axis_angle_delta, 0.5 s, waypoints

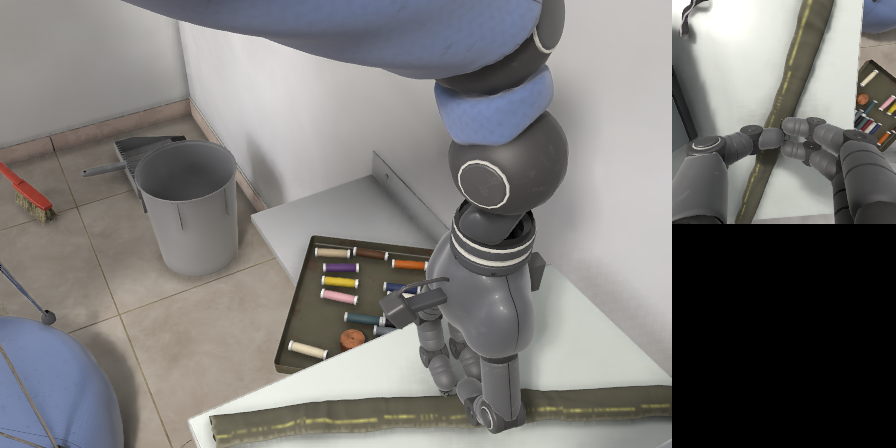R 423 -775 770, 1 1 -100, 36 93 1, 0, tips 0 -12 158, 15 7 159, -15 7 160. Camera 94 -1001 1318, 46 58 -67, 78 -63 0

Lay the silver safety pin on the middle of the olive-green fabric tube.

position: -1.0 -0.8 -2.0; rotation: -0.16 0.18 -0.97 2.1; thumb: 0.0 0.2 -0.1; index: 0.0 -0.1 0.0; middle: 0.0 -0.3 -0.1
